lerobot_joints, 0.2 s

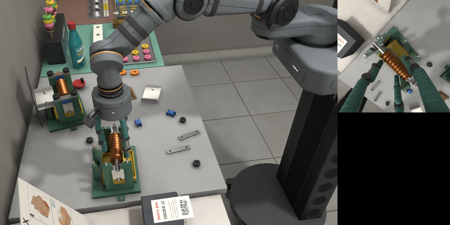R joints -4 -12 68 59 -17 62 89, 683 146 110, 0 0 -100, 100 0 0, 66. Torso joints 805. Base. Camera 649 866 821, -12 -76 -64, -99 16 0
{"j1.pos": -3.9, "j2.pos": -12.2, "j3.pos": 68.0, "j4.pos": 59.4, "j5.pos": -16.6, "j6.pos": 61.6, "j7.pos": 89.4, "grip.pos": 51, "t1.pos": 804.7, "forward.pos": 0.0, "left.pos": 0.0, "turn_left.pos": 0.0}

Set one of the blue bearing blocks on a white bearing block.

{"j1.pos": -3.7, "j2.pos": -12.4, "j3.pos": 66.3, "j4.pos": 60.7, "j5.pos": -16.7, "j6.pos": 62.2, "j7.pos": 89.2, "grip.pos": 51, "t1.pos": 804.8, "forward.pos": 0.0, "left.pos": 0.0, "turn_left.pos": 0.0}
